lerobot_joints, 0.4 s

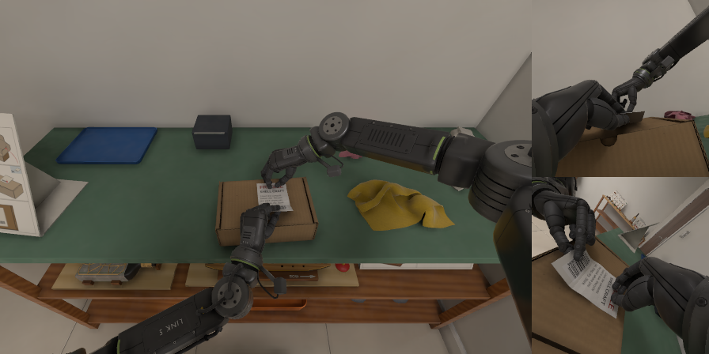R joints 86 30 -102 76 140 -47 -72, 551 -22 89, -1 24 -97, -4 97 24, 6, tips 13 31 103, 20 50 105, 5 50 105, -8 33 56, -18 33 50. L joints 13 26 -61 116 -74 -47 116, 463 -26 95, 76 -54 -36, -54 -21 -82, 0, tips 12 -35 104, 14 -43 105, 5 -38 53, -9 -36 47, -18 -35 43. Torso joints 653. Base. Head 0 46. Camera 132 -1 544, 70 0 -72, 0 -100 0
{"right_j1.pos": 86.4, "right_j2.pos": 30.2, "right_j3.pos": -102.1, "right_j4.pos": 75.6, "right_j5.pos": 140.2, "right_j6.pos": -47.5, "right_j7.pos": -72.2, "right_grip.pos": 7, "right_thumb_x.pos": 12.8, "right_thumb_y.pos": 31.4, "right_thumb_z.pos": 103.4, "right_index_x.pos": 19.9, "right_index_y.pos": 49.7, "right_index_z.pos": 105.2, "right_middle_x.pos": 5.3, "right_middle_y.pos": 49.6, "right_middle_z.pos": 105.1, "right_ring_x.pos": -8.0, "right_ring_y.pos": 33.5, "right_ring_z.pos": 55.9, "right_little_x.pos": -18.1, "right_little_y.pos": 32.7, "right_little_z.pos": 50.3, "left_j1.pos": 13.0, "left_j2.pos": 25.6, "left_j3.pos": -60.9, "left_j4.pos": 116.3, "left_j5.pos": -73.8, "left_j6.pos": -46.7, "left_j7.pos": 116.2, "left_grip.pos": 0, "left_thumb_x.pos": 12.5, "left_thumb_y.pos": -34.6, "left_thumb_z.pos": 104.3, "left_index_x.pos": 13.9, "left_index_y.pos": -43.1, "left_index_z.pos": 105.3, "left_middle_x.pos": 5.2, "left_middle_y.pos": -38.0, "left_middle_z.pos": 52.8, "left_ring_x.pos": -8.9, "left_ring_y.pos": -36.3, "left_ring_z.pos": 47.0, "left_little_x.pos": -18.0, "left_little_y.pos": -34.7, "left_little_z.pos": 42.8, "t1.pos": 652.6, "forward.pos": 0.0, "left.pos": 0.0, "turn_left.pos": 0.0, "pan.pos": 0.0, "tilt.pos": 45.7}

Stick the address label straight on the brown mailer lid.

{"right_j1.pos": 87.9, "right_j2.pos": 32.8, "right_j3.pos": -102.9, "right_j4.pos": 81.5, "right_j5.pos": 138.9, "right_j6.pos": -45.2, "right_j7.pos": -69.3, "right_grip.pos": 12, "right_thumb_x.pos": 12.8, "right_thumb_y.pos": 27.8, "right_thumb_z.pos": 105.0, "right_index_x.pos": 19.9, "right_index_y.pos": 49.9, "right_index_z.pos": 105.3, "right_middle_x.pos": 5.3, "right_middle_y.pos": 49.7, "right_middle_z.pos": 105.2, "right_ring_x.pos": -8.0, "right_ring_y.pos": 33.5, "right_ring_z.pos": 56.0, "right_little_x.pos": -18.0, "right_little_y.pos": 32.7, "right_little_z.pos": 50.3, "left_j1.pos": 13.0, "left_j2.pos": 25.5, "left_j3.pos": -61.0, "left_j4.pos": 116.2, "left_j5.pos": -73.9, "left_j6.pos": -46.7, "left_j7.pos": 116.2, "left_grip.pos": 0, "left_thumb_x.pos": 15.5, "left_thumb_y.pos": -42.6, "left_thumb_z.pos": 101.3, "left_index_x.pos": 15.0, "left_index_y.pos": -35.1, "left_index_z.pos": 102.2, "left_middle_x.pos": 5.2, "left_middle_y.pos": -38.0, "left_middle_z.pos": 52.7, "left_ring_x.pos": -8.6, "left_ring_y.pos": -36.0, "left_ring_z.pos": 47.0, "left_little_x.pos": -18.0, "left_little_y.pos": -35.6, "left_little_z.pos": 42.8, "t1.pos": 653.1, "forward.pos": 0.0, "left.pos": 0.0, "turn_left.pos": 0.0, "pan.pos": -0.1, "tilt.pos": 45.7}
